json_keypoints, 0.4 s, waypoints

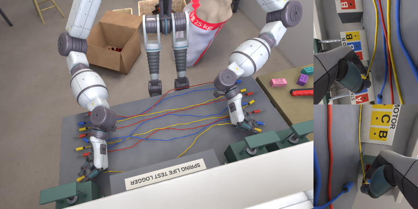R 745 -410 42, 46 -74 -49, 86 50 6, 0, tips 21 42 153, 24 71 156, 8 55 79. L 592 337 37, 40 77 -49, -90 43 -6, 0, tips 21 -44 153, 25 -72 156, 9 -54 80. Camera 966 -82 828, -57 -1 -82, 6 100 -6
{"right": {"points": [690.1, -320.9, 100.7, 736.7, -415.1, 41.9, 754.2, -405.0, 43.0], "thumb": [20.6, 42.3, 153.3], "index": [24.1, 70.7, 155.8], "middle": [8.5, 55.1, 79.0]}, "left": {"points": [543.3, 244.0, 95.7, 582.7, 341.0, 36.3, 600.7, 332.4, 37.4], "thumb": [20.9, -44.0, 153.3], "index": [24.6, -72.0, 155.8], "middle": [8.6, -54.4, 79.8]}}

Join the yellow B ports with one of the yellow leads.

{"right": {"points": [642.0, -313.5, 137.4, 718.3, -385.3, 78.0, 730.9, -369.7, 78.7], "thumb": [21.9, 54.7, 149.6], "index": [25.8, 58.6, 151.6], "middle": [8.5, 55.3, 78.7]}, "left": {"points": [517.2, 224.4, 134.5, 580.5, 307.8, 75.0, 595.8, 294.3, 75.9], "thumb": [21.7, -52.1, 151.4], "index": [25.3, -61.9, 152.6], "middle": [8.6, -55.1, 78.8]}}
